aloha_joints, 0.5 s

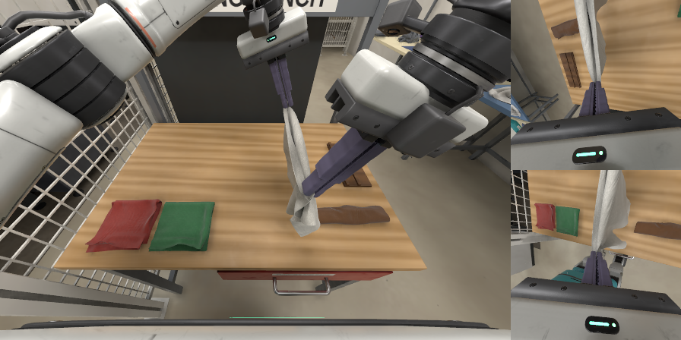R joints 116 50 -81 128 123 -81 82, 304 -90 1156, 3 35 -94, 1 -94 -35, 3. L joints 100 -2 -70 48 93 -91 -126, 574 -82 1159, 11 -35 -93, 0 93 -36, 2. Torso joints 406. Base. Head 0 49. Camera 148 1 1372, 66 0 -75, 0 -100 0
[1.750, -0.029, -1.226, 0.842, 1.620, -1.589, -2.206, 0.02, 2.021, 0.881, -1.409, 2.232, 2.140, -1.418, 1.434, 0.02, 0.406, 0.000, 0.000, 0.000, -0.001, 0.850]

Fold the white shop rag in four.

[1.714, 0.082, -1.276, 0.972, 1.630, -1.604, -2.203, 0.02, 1.976, 0.686, -1.501, 2.244, 1.986, -1.330, 1.583, 0.02, 0.406, 0.000, 0.000, 0.000, -0.001, 0.849]
